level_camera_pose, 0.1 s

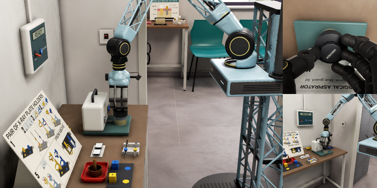R -108 668 1668, 0 100 -1, -7 -1 -100, 36, tips 0 -29 176, 30 28 179, 0 30 178, -30 15 174. Base. Camera 787, 0 35 94, 100 1 0
R473667667500600499493499400036t500500500i500500500m500500500r500500500 B500500500

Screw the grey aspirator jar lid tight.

R474668667500600500448500415021t500525490i500485495m500485496
